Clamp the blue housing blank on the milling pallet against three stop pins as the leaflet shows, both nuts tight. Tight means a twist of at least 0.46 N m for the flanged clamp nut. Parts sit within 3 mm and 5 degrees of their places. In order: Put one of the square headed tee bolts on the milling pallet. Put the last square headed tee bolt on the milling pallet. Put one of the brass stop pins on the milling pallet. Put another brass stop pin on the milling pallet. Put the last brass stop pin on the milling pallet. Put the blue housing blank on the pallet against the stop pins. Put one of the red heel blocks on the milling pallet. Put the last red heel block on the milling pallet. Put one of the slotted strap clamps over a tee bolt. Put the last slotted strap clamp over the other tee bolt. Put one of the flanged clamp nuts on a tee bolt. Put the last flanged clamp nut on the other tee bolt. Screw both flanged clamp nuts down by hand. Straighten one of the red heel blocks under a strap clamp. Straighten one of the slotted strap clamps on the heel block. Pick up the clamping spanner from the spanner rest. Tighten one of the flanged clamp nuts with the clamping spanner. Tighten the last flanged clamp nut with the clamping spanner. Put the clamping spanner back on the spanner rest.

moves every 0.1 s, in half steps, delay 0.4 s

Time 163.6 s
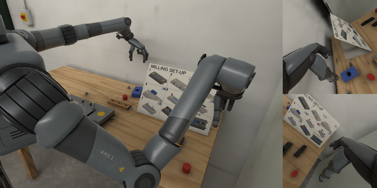C529 R569594380500600500545500589096t517487622i529606623m506607625r482607621e499602326 L496597532500600500402500522070t517497624i528410625m506410625r487460567e408549480

R500540500e500540500 L498538501e498540501
R500542500e500542500 L500540500e500540500
R500542500e500542500 L500542500e500542500
R500538500e500542500 L499540498e498542501
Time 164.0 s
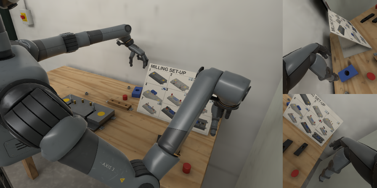C529 R569603380500600500545500589096t517487622i529606623m506607625r482607621e499611326 L496606532500600500402500522070t517497624i528410625m506410625r487460567e408559480

R500540500e500542500 L499540498e498542501
R498540501e500542500 L500540500e500542500
R498540499e500542500 L500540500e502542499
R499536498e502540501 L500536500e500538500
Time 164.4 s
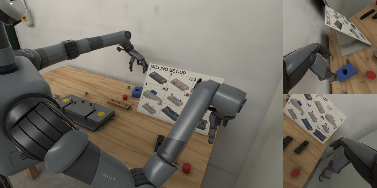C529 R569612380500600500545500589096t517487622i529606623m506607625r482607621e500620326 L496615532500600500402500522070t517497624i528410625m506410625r487460567e408568480

R500526500e505534503 L500526500e500532500
R500514500e505518503 L500514500e500520500
hold
hold
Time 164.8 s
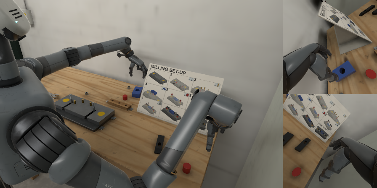C529 R568621380500600500545500589096t517487622i529606623m506607625r482607621e500629326 L496624532500600500402500522070t517497624i528410625m506410625r487460567e408577480

hold
hold
hold
L500518500
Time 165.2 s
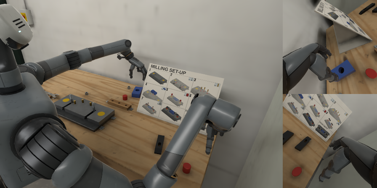C529 R569623380500600500545500589096t517487622i529606623m506607625r482607621e500631326 L496625532500600500402500522070t517497624i528410625m506410625r487460567e408579480

L500538500
L500560500
L500570500499500498500
L500560500
R500500500 L500542500
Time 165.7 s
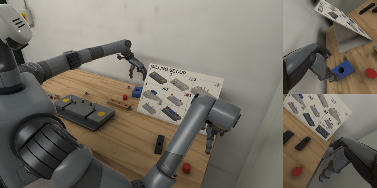C529 R568623380500600500545500589096t517487622i529606623m506607625r482607621e500631326 L496628532500600500402500522070t517497624i528410625m506410625r487460567e409581480

L499522498
hold
hold
hold
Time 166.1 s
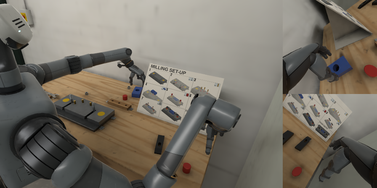C529 R569623380500600500545500589096t517487622i529606623m506607625r482607621e500631326 L496641532500600500402500522070t517497624i528410625m506410625r487460567e410586479

hold
hold
hold
L498498501
hold
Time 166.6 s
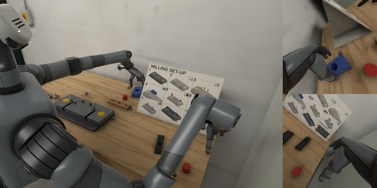C529 R569623380500600500545500589096t517487622i529606623m506607625r482607621e500631326 L496643532500600500402501522070t517497624i528410625m506410625r487460567e409587479

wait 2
L501518502
L501538504
L501544502
L500538500
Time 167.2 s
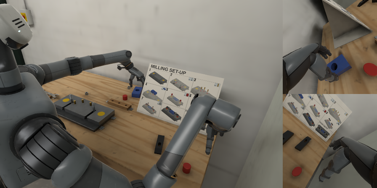C529 R569623380500600500545500589096t517487622i529606623m506607625r482607621e500631326 L496642532501600500402501522070t517497624i528410625m506410625r487460567e409587479

L500522500
hold
hold
hold
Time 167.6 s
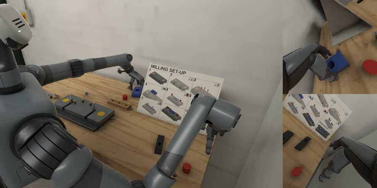C529 R569623380500600500545500589096t517487622i529606623m506607625r482607621e500631326 L496651532500600500402501522070t517497624i528410625m506410625r487460567e413590477

hold
Lt500496500i500504500m500505500
hold
Li500504500m500505500
L500500500t500497500i500504500m500505500
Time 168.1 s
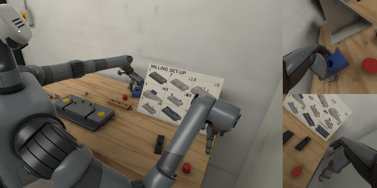C529 R569623380500600500545500589096t517487622i529606623m506607625r482607621e500631326 L496651532501600500402501522070t517497624i528410625m506410625r487460567e414590476

Lt500497500i500504500m500505500
Lt500497500i500504500m500505500
Lt500497500i500505500m500505500
Lt500496500i500505500m500501500
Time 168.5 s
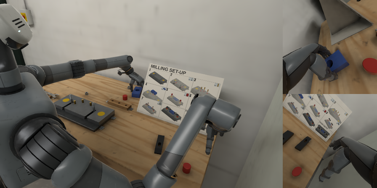C529 R569623380500600500545500589096t517487622i529606623m506607625r482607621e500631326 L496651532501600500402501522061t517493624i527414625m506416625r487460567e414590476

Li500505500
Lt500495500i500502500m500504499
Lt501483498i499508499m500511497r500500498
Lt502471495i499514498m500516496r500500497
L498486501t503468493i499516497m500517495
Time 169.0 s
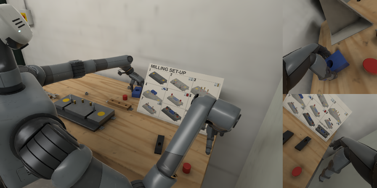C529 R569623380500600500545500589096t517487622i529606623m506607625r482607621e500631326 L496651532501600500402501522052t517489624i527420625m506420625r487460566e414590476

L498462499t503467492i499518497m500519495r500500497
L481448485500514500500t503466492r500500497e455478525
L447448461500538500500t503467492
L421460441500556500500r500500497
L413470435500562500500
L413478435498562501500
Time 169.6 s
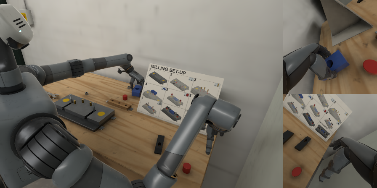C529 R569623380500600500545500589096t517487622i529606623m506607625r482607621e500631326 L495646531500600500403500526050t517487624i526421625m506421625r487460562e409588479

L415480435498562501500r500499497
L415478433498564501500e437486505
L415478435498564501500e442482502
L413478433498564501500e446482501
